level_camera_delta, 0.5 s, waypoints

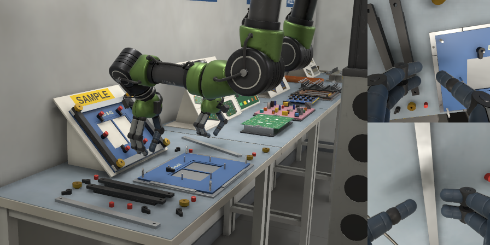R 107 435 1713, -2 100 -1, -77 -2 -64, 29, tips 0 -24 130, 12 22 130, -12 22 130. L -90 364 1291, 0 100 1, 65 -1 76, 19, tips 0 19 146, 12 -17 147, -12 -18 147. Base. Camera 468, 1 22 98, 100 -3 0

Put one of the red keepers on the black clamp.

R500500500500500500501t500500500i500501500m500501500 L424556356499468500499t500500500i500500501m500500500 B500500500
